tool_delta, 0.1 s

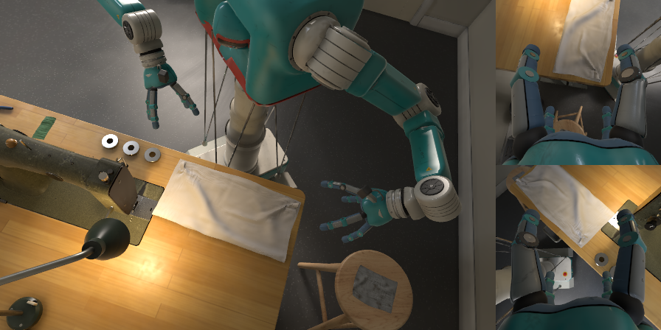R -134 693 473, 29 75 -60, -87 47 17, 126, tips 0 -73 123, 73 0 123, 0 73 123, -72 0 123. L 276 695 220, -68 73 8, -42 -47 77, 126, tips 0 73 123, 73 0 123, 0 -73 123, -73 0 123. Camera 1643, 8 90 43, 100 -9 0

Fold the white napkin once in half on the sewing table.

done
